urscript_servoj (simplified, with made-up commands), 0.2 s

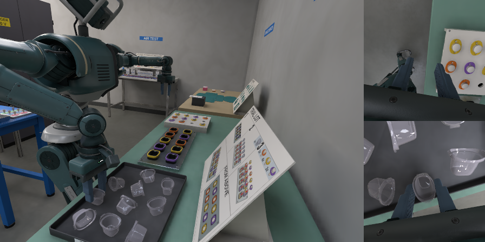R joints 37 104 -72 131 -105 58 -125, 239 -410 38, -1 0 -100, -36 -93 0, 35. L joints 94 95 -90 117 -89 94 -89, 330 449 173, 0 1 -100, 94 -35 -1, 38. Torso joints 439. Base. Camera 468 -856 414, -1 95 -31, 100 3 7
right: servoj([0.6425, 1.8077, -1.2497, 2.2924, -1.8324, 1.0113, -2.1813])
right: rq_move(175)
left: servoj([1.6339, 1.6512, -1.5731, 2.0351, -1.5597, 1.6347, -1.5480])
left: rq_move(166)
set_torso([0.439])
set_base([0.000, 0.000, 0.0000])

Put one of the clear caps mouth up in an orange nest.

right: servoj([0.6586, 1.8369, -1.2219, 2.3103, -1.7889, 1.0359, -2.2018])
right: rq_move(180)
left: servoj([1.6337, 1.6522, -1.5733, 2.0351, -1.5597, 1.6341, -1.5489])
set_base([0.000, 0.000, -0.0001])
